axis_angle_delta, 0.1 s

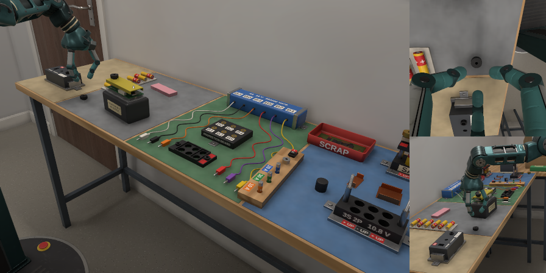R -18 449 892, -3 -5 -100, -62 -78 6, 40, tips 0 -28 153, 25 14 153, -25 14 153. Base. Camera 917 -247 1272, -45 74 -49, 85 53 2

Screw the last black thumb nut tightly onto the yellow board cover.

position: -0.5 0.0 -2.3; rotation: 0.08 -0.01 1.00 6.9; gripper: 4.0; thumb: 0.0 0.0 0.0; index: 0.0 0.0 0.0; middle: 0.0 0.0 0.0
base: 0.0 0.0 0.0
